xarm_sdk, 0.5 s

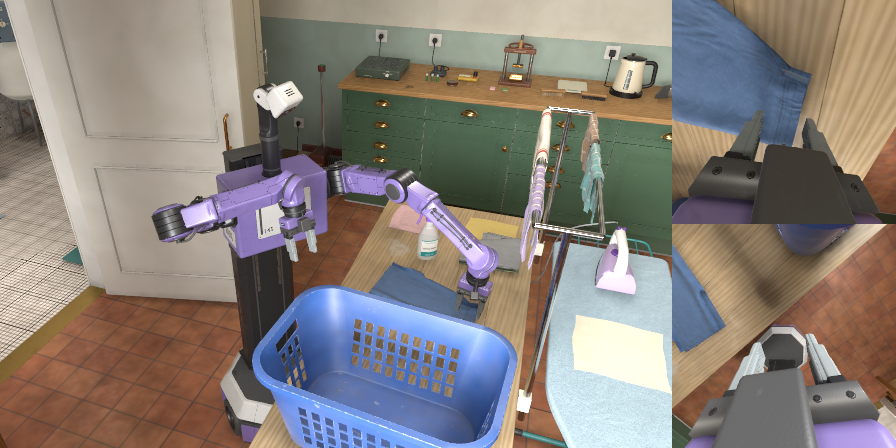R 363 -49 1081, 24 5 -97, 18 -98 0, 60. L 616 403 848, -7 -5 -100, 84 53 -8, 57. Base. Camera 1602 -645 2032, -74 42 -53, 50 87 -1
right.set_servo_cartesian([363.2, -49.2, 1081.3, -179.9, -14.1, 10.6])
right.set_gripper_position(545)
left.set_servo_cartesian([616.5, 402.9, 847.8, -175.2, 0.3, 122.5])
left.set_gripper_position(516)
base.move(0.0, 0.0, 0.0)

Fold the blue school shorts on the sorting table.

right.set_servo_cartesian([363.3, -49.0, 1081.3, -179.9, -14.1, 10.6])
left.set_servo_cartesian([616.6, 403.1, 823.6, -175.2, 0.3, 122.4])
